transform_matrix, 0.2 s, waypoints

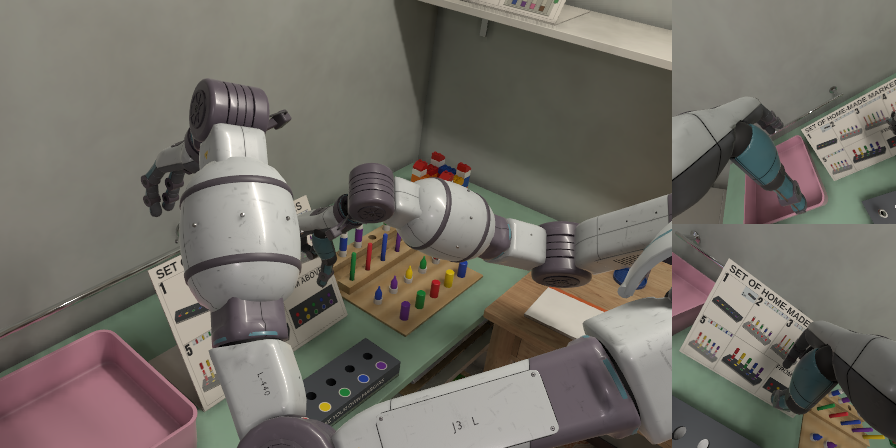R 735 48 231, 1 -1 -100, 100 0 1, 28, tips 22 25 153, 22 92 155, 9 54 93. L 752 316 465, 0 0 -100, -100 0 0, 119, tips 22 14 152, 30 -130 154, 6 -130 154. Base. Camera 22 889 1050, 52 -67 -54, -77 -64 6
right matrix: 0.005 1.000 0.011 0.735 1.000 -0.004 -0.010 0.048 -0.010 0.011 -1.000 0.231; gripper: 0.028; thumb: 0.022 0.025 0.153; index: 0.022 0.092 0.155; middle: 0.009 0.054 0.093
left matrix: 0.000 -1.000 -0.003 0.752 -1.000 0.000 0.000 0.316 0.000 0.003 -1.000 0.465; gripper: 0.119; thumb: 0.022 0.014 0.152; index: 0.030 -0.130 0.154; middle: 0.006 -0.130 0.154
base: 0.000 0.000 0.000

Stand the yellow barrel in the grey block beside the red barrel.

right matrix: 0.052 0.999 0.011 0.761 0.999 -0.052 -0.010 0.009 -0.009 0.012 -1.000 0.255; gripper: 0.027; index: 0.022 0.091 0.155
